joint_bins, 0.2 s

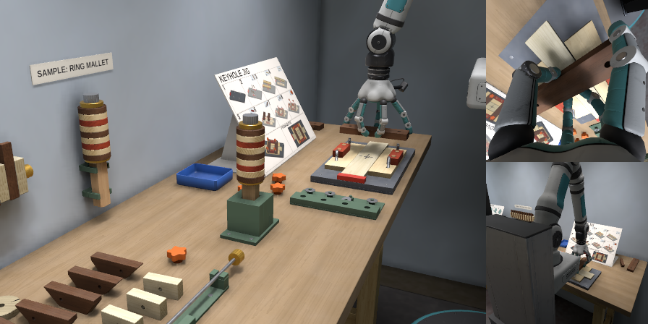R joints -2 23 138 -1 19 -86, 404 13 932, 0 0 -100, 1 100 0, 44, tips 0 -30 146, 92 -32 143, 16 26 146, -16 26 146, -92 -32 143. Torso joints 777. Base. Camera 128 1429 1309, 42 -85 -32, -90 -44 -1

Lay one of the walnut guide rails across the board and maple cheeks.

128 128 128 128 128 128 47 128 128 128 128 128 128 129 128 128 127 127 128 128 128 128 128 128 128 128
